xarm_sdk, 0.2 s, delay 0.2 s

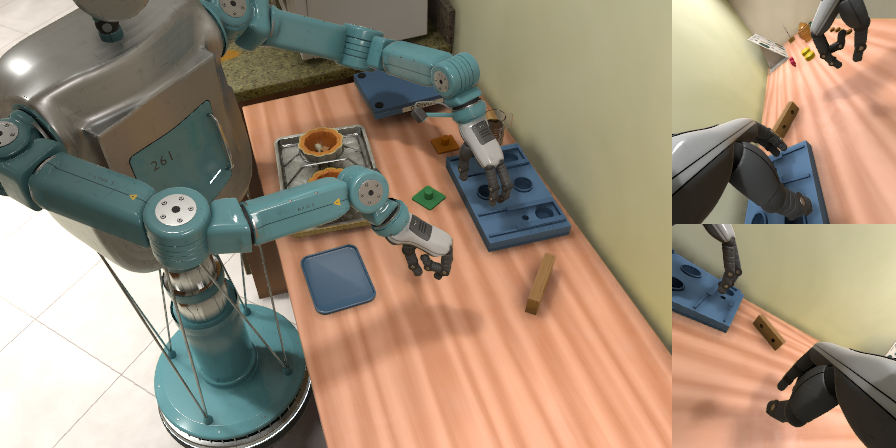R 594 100 102, 0 0 -100, 94 34 0, 9, tips 15 30 125, 15 64 126, 6 43 74. L 570 335 104, -1 -1 -100, -94 34 0, 72, tips 15 -5 125, 21 -92 126, 4 -94 125. Base. Camera 934 -510 969, -46 52 -72, 81 59 -9
right.set_servo_cartesian([593.9, 100.1, 102.3, -180.0, 0.0, 109.8])
right.set_gripper_position(81)
right.move_thumb(15.3, 29.6, 124.5)
right.move_index(15.0, 64.3, 125.7)
right.move_middle(6.3, 43.2, 73.8)
left.set_servo_cartesian([570.2, 335.3, 103.7, 179.8, -0.9, -110.1])
left.set_gripper_position(641)
left.move_thumb(15.3, -5.3, 125.1)
left.move_index(21.0, -91.7, 125.9)
left.move_middle(4.1, -93.5, 125.4)
base.move(0.0, 0.0, 0.0)

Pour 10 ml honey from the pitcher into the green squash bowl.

right.set_servo_cartesian([593.9, 100.0, 102.3, -180.0, 0.0, 109.8])
right.set_gripper_position(83)
right.move_thumb(15.4, 29.4, 124.6)
right.move_index(14.9, 64.0, 125.7)
right.move_middle(6.3, 43.3, 74.0)
left.set_servo_cartesian([535.3, 429.4, 107.1, 180.1, -1.9, -106.9])
left.set_gripper_position(602)
left.move_thumb(15.4, -4.3, 124.8)
left.move_index(21.0, -89.4, 125.5)
left.move_middle(4.1, -89.7, 125.1)
base.move(0.1, -0.1, 0.0)
